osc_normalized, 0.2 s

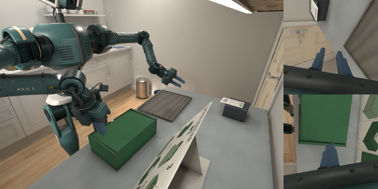R 489 -194 162, 8 26 -96, 96 25 15, 0. L 533 445 134, 74 44 -50, -55 -2 -83, 30. Base. Camera 853 -456 517, -52 73 -45, 82 58 -1

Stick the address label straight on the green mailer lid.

[-0.042, -0.001, -0.010, -0.067, -0.043, 0.146, 1.00, 0.098, 0.271, -0.048, -0.039, -0.120, -0.082, 0.46, 0.000, 0.000, 0.000]
